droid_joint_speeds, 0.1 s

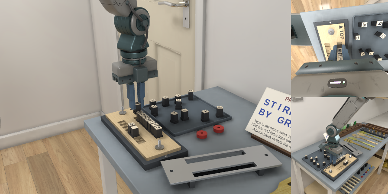R joints 5 36 17 111 -17 35 -74, 528 75 66, -1 1 -100, 99 12 -1, 14. Torso joints 481. Base. Camera 283 -721 440, 30 87 -39, 94 -34 -5

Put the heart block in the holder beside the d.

[-0.03, 0.09, -0.03, -0.01, -0.04, -0.07, 0.03, 1.00, 0.000, 0.000, 0.000, 0.00]
